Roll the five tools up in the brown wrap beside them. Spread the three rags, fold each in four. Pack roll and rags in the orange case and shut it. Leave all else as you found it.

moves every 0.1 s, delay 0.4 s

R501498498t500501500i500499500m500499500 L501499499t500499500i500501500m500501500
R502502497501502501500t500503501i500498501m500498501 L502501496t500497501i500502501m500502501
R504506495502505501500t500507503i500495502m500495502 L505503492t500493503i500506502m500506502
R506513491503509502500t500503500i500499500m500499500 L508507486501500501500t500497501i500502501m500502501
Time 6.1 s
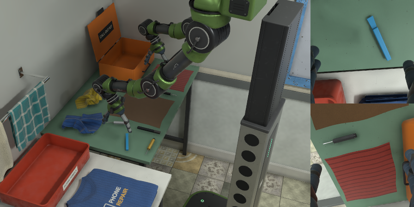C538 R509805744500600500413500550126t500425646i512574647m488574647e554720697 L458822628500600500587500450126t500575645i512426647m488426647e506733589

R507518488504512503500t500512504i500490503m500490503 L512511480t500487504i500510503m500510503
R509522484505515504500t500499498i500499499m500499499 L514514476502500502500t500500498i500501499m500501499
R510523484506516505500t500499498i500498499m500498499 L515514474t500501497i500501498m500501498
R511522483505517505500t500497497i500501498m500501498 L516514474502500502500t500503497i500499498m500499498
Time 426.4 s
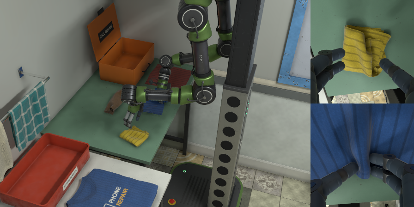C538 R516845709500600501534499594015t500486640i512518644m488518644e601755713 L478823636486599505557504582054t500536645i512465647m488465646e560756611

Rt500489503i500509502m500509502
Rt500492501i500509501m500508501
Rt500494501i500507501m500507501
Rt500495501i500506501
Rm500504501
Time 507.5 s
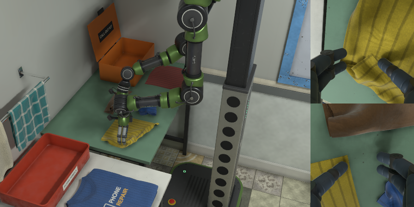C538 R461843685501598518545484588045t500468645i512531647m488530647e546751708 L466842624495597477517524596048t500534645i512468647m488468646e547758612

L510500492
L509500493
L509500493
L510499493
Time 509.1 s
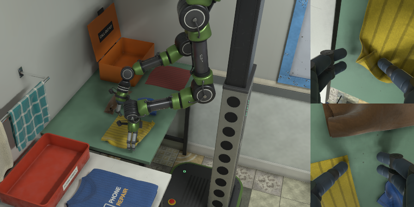C538 R461843685501598518544484588045t500468645i512531647m488530647e546751708 L478842614495597477517524596048t500534645i512468647m488468646e559756613

hold
L499499502
L497498504
L494496507500501500500
L493495509500502500500t500501500i500499500m500499500
L493494511500503500500
L494495512501503500500t500504500i500496500m500496500
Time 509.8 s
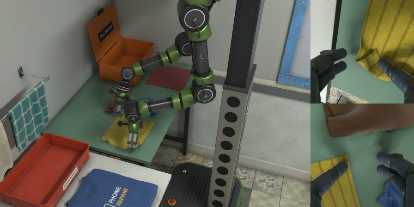C538 R461843685501598517544484588045t500468645i512531647m488530647e546751708 L479842614496597476517524596048t500534645i512468647m488468646e560756613

L496496513502504500500t500505500i500495500m500494500
L499498513503504499500t500504500m500496500
L502499514504504499500t500507500i500492500m500492500
L503499515505504498500t500504500i500496500m500496500
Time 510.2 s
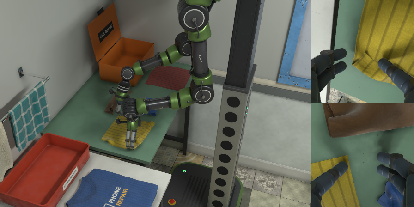C538 R461843685501598517544484588045t500468645i512531647m488530647e546751708 L476841616495597476519524595049t500534645i512467647m488467646e558756612

L504500515505505498500t500510500i500490500m500490500
L504500515505505499500t500504500i500496500m500496500
Rt500499501 L505500515505505499500t500510500i500489500m500490500
L505500515505505498500t500504500i500496500m500496500
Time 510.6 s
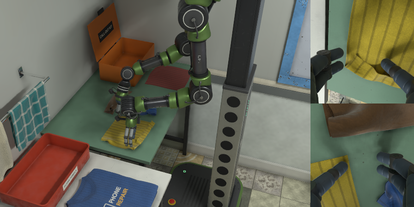C538 R461843685501598517544484588045t500468645i512531647m488530647e546751708 L475840621495598480524521595061t500540645i512462647m488462647e556757612

L505500515505505498500t500511500i500489500m500489500
L504500515505505498500t500504500i500496500m500496500
Rt500498501 L504500515505505499500t500510500i500489500m500489500
L504500515505505499500t500504500i500495500m500495500
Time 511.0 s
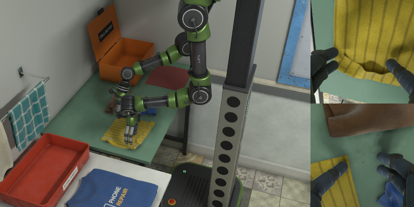C538 R461843685501598517544484588045t500468646i512531647m488530647e546751708 L476840627496599486530515594077t500548646i512454647m488454647e556757611

L504500515505505499500t500511500i500489500m500488500
Rt500498500 L504500515505504498500t500505500i500496500m500495500
L504500512504504498500t500510500i500490500m500490500
L503501510503503499500
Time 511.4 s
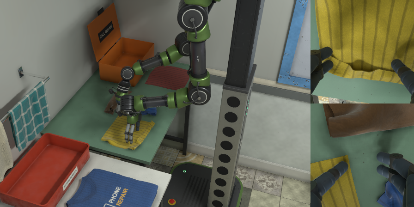C538 R461843685501598517544484588045t500469646i512531647m488530647e546751708 L478841632497600492536508593095t500557646i512444647m488445647e555757611

L502502505i500495499
L502504502
L502505501
L502506500
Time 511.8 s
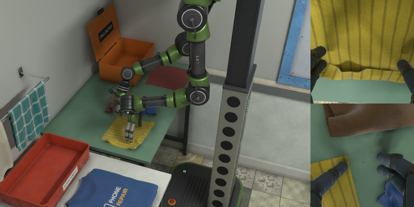C538 R461843685501598517544484588045t500468646i512531647m488530647e546751708 L479841637499600498542502591119t500569646i512432647m488432647e553757611

L501506500
L501506500
hold
hold
